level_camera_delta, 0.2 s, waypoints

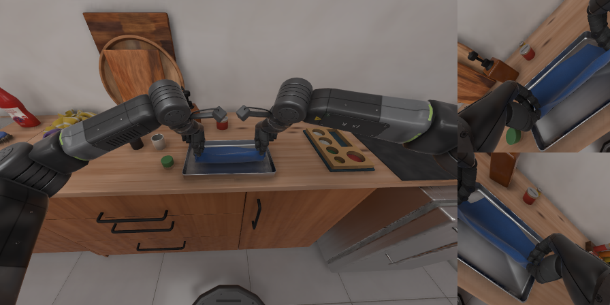R 111 349 384, 2 99 -14, -12 14 98, 0, tips 17 38 123, 22 52 124, 7 48 126, -10 43 56, -22 42 51. L -103 349 376, -1 99 -14, -7 -14 -99, 0, tips 19 -40 122, 23 -53 124, 5 -42 123, -10 -43 56, -22 -42 51. Base. Head 0 36. Camera 415, 0 68 73, 100 0 0

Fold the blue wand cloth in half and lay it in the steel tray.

R500486501504500501500t502525489i498489495m497485491r499500500l501499500 L499485502504500499500t499482492i498510495m499508494r500501500l501500500 B500500500 E501500
